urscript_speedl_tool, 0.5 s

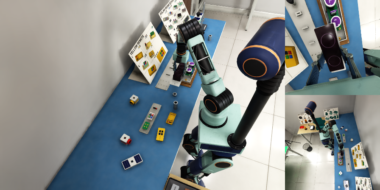R 181 1119 1118, 0 100 0, 89 0 -45, 55. Base. Camera 2036, -6 77 63, 100 8 0

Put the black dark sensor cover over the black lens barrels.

speedl(in_tool([0.208, 0.106, 0.004, 0.01, -0.01, -0.06]), a=5)
rq_move(173)
set_base([0.000, 0.000, 0.000])
